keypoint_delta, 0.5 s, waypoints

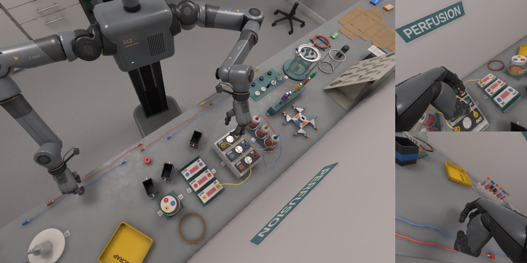R -500 945 118, -1 100 -1, 37 -1 -93, 9, tips 17 29 108, 25 64 109, 6 44 75, -13 40 67. L 180 711 329, -23 97 -11, -47 -1 88, 32, tips 17 -23 124, 26 -71 125, 6 -71 124, -13 -40 66. Base. Camera 1780, 5 92 40, 100 -6 0

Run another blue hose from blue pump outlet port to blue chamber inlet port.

R500507499499500504502499495t500500500i500500500m500500500r500500500 L500500500499500504503500496t500500501i500500500m500500500r500500500 B500500500
